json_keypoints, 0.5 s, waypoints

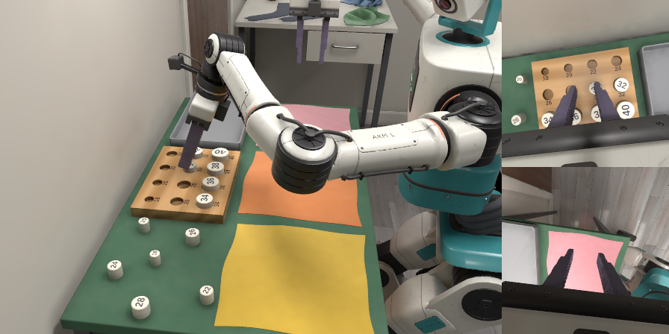R 414 -236 998, -1 9 -100, -98 -18 0, 50. L 587 227 921, 34 6 -94, 18 -98 0, 37. Base. Camera 200 1015 1468, 25 -80 -55, -95 -30 0
{"right": {"points": [415.7, -247.0, 1117.8, 448.7, -230.2, 998.4, 379.8, -242.5, 998.1]}, "left": {"points": [546.4, 219.4, 1033.8, 592.0, 198.9, 921.1, 582.0, 254.8, 921.1]}, "base": [0.0, 0.0, 0.000]}

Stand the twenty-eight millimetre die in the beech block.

{"right": {"points": [415.4, -246.9, 1117.6, 448.4, -230.1, 998.2, 379.5, -242.5, 998.0]}, "left": {"points": [509.6, 402.9, 1033.7, 555.0, 382.4, 920.9, 545.0, 438.3, 921.0]}}
